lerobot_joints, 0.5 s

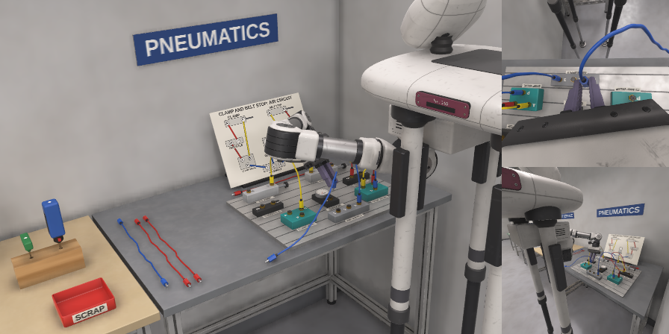R joints -67 103 96 117 49 97 -60, 538 36 141, -59 -13 -80, -21 98 0, 14. Torso joints 677. Base. Camera -708 1072 892, 79 -47 -39, -53 -85 -6
{"j1.pos": -66.6, "j2.pos": 103.1, "j3.pos": 96.3, "j4.pos": 117.3, "j5.pos": 48.7, "j6.pos": 97.4, "j7.pos": -60.2, "grip.pos": 13, "t1.pos": 677.2, "forward.pos": 0.0, "left.pos": 0.0, "turn_left.pos": 0.0}

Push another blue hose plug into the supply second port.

{"j1.pos": -60.7, "j2.pos": 97.7, "j3.pos": 103.1, "j4.pos": 117.5, "j5.pos": 47.6, "j6.pos": 92.7, "j7.pos": -65.5, "grip.pos": 0, "t1.pos": 677.3, "forward.pos": 0.0, "left.pos": -0.1, "turn_left.pos": 0.0}
